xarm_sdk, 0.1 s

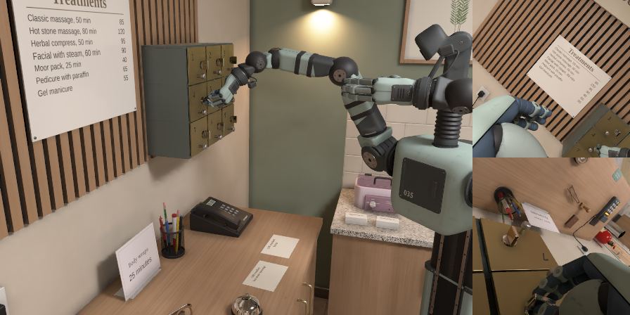R 559 -512 515, 66 -68 -32, 42 68 -60, 1, tips 10 31 104, 22 42 104, 4 48 105, -8 34 52. L 412 49 624, -8 -100 3, -100 9 4, 81, tips 13 10 103, 18 -89 104, 3 -89 105, -11 -90 102. Camera 1078 766 726, -42 -86 -28, -90 44 0
right.set_servo_cartesian([558.6, -511.6, 514.8, -117.8, 47.1, -157.2])
right.set_gripper_position(12)
right.move_thumb(9.8, 31.1, 103.8)
right.move_index(21.9, 41.9, 104.0)
right.move_middle(4.1, 47.7, 105.3)
right.move_ring(-8.5, 34.0, 52.0)
left.set_servo_cartesian([411.8, 49.1, 624.4, 52.4, -87.1, 32.7])
left.set_gripper_position(850)
left.move_thumb(12.6, 10.3, 103.3)
left.move_index(17.8, -89.0, 104.3)
left.move_middle(3.3, -89.5, 105.3)
left.move_ring(-10.6, -90.1, 102.1)

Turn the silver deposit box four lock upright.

right.set_servo_cartesian([558.4, -513.4, 513.2, -129.7, 60.8, -166.9])
right.set_gripper_position(0)
right.move_thumb(17.0, 58.8, 90.3)
right.move_index(17.0, 31.8, 98.6)
right.move_middle(4.6, 32.6, 97.3)
right.move_ring(-8.5, 34.0, 50.0)
left.set_servo_cartesian([411.7, 48.2, 624.4, 52.6, -87.1, 32.5])
